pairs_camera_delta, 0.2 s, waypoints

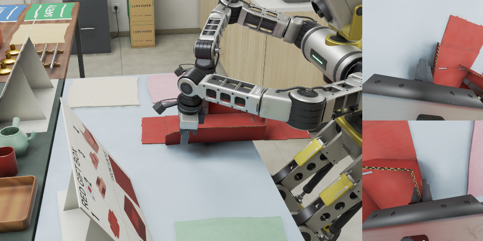R 79 -35 1580, 2 91 42, -8 -42 90, 2. L 10 56 1356, -9 74 66, -4 -67 74, 0. Base. Camera 739, -1 -88 -48

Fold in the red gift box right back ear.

R: position x=+0 y=+6 z=+4 rotation rx=+0.2 ry=-0.1 rz=+0.0 grip=-2 | L: position x=-12 y=+8 z=+6 rotation rx=+0.0 ry=-0.3 rz=+0.5 grip=+1 | base forward=+0 left=+0 turn_left=+0.0
